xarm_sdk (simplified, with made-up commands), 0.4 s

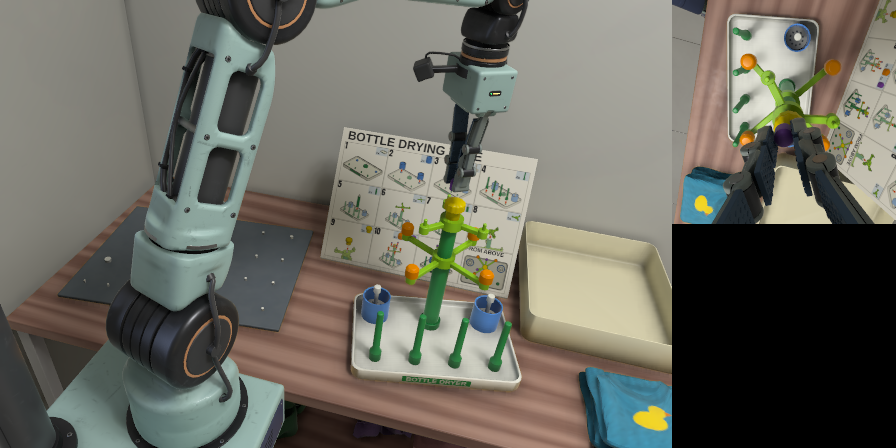R 429 -276 352, -1 0 -100, 85 52 0, 17. Base. Camera -325 -262 747, 80 19 -57, 27 -96 5
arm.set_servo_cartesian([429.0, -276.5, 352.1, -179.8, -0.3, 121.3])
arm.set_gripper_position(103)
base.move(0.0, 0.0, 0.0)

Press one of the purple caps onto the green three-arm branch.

arm.set_servo_cartesian([422.2, -336.8, 331.5, -179.6, 0.2, 111.3])
arm.set_gripper_position(0)
base.move(-0.1, -0.2, 0.0)
